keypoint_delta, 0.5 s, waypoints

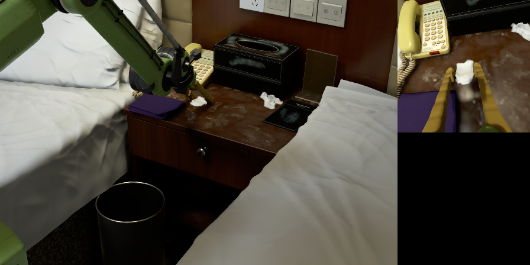R 1 895 1791, 29 73 61, 90 0 -43, 49. Camera 1463, 0 49 87, 100 0 0

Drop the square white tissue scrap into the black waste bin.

R501503501520502489478502509
